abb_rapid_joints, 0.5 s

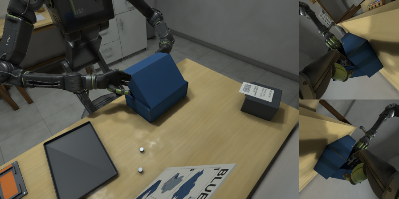R joints 18 45 -40 105 108 -17 -158, 520 -105 883, 95 30 -7, -30 94 -15, 28, tips 15 23 124, 21 67 125, 4 66 125, -12 66 121, -28 68 109. L joints 18 39 -36 102 103 -20 -156, 539 101 882, 96 -28 -5, 28 95 14, 0, tips 15 -37 123, 20 -51 125, 5 -52 123, -13 -56 120, -27 -53 109. Torso joints 402. Base. Camera 965 -392 1327, -55 47 -70, 68 73 -5
T_ROB_R: MoveAbsJ [18.4,44.5,-40.2,105.3,107.7,-17.1,-158.1], vmax, fine, tool0;
T_ROB_R: g_MoveTo 28.3;
T_ROB_R: Set_thumb [14.8,23.4,123.8];
T_ROB_R: Set_index [20.9,67.2,125.4];
T_ROB_R: Set_middle [4.4,66.2,125.0];
T_ROB_R: Set_ring [-12.0,66.4,121.2];
T_ROB_R: Set_little [-28.2,67.5,108.7];
T_ROB_L: MoveAbsJ [18.1,39.3,-36.4,101.8,103.0,-20.3,-156.3], vmax, fine, tool0;
T_ROB_L: g_MoveTo 0.0;
T_ROB_L: Set_thumb [14.5,-37.1,123.1];
T_ROB_L: Set_index [20.4,-50.9,125.3];
T_ROB_L: Set_middle [4.5,-51.6,123.3];
T_ROB_L: Set_ring [-12.5,-55.7,120.4];
T_ROB_L: Set_little [-27.0,-53.3,109.2];
Set_torso [402.2];
Set_base [0.0,0.0,0.0];

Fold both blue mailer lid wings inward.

T_ROB_R: MoveAbsJ [19.4,58.3,-43.9,118.2,70.1,-12.9,-113.0], vmax, fine, tool0;
T_ROB_R: g_MoveTo 26.2;
T_ROB_R: Set_thumb [14.9,26.4,123.9];
T_ROB_R: Set_index [20.9,67.9,125.4];
T_ROB_R: Set_middle [4.4,67.4,125.0];
T_ROB_R: Set_ring [-13.0,68.0,121.3];
T_ROB_R: Set_little [-27.1,70.1,108.9];
T_ROB_L: MoveAbsJ [18.2,39.3,-36.5,101.5,103.0,-20.5,-156.3], vmax, fine, tool0;
T_ROB_L: Set_thumb [16.9,-47.9,119.5];
T_ROB_L: Set_index [19.4,-38.9,120.4];
T_ROB_L: Set_middle [4.5,-51.4,123.3];
T_ROB_L: Set_ring [-12.5,-55.5,120.3];
T_ROB_L: Set_little [-27.1,-53.2,109.2];
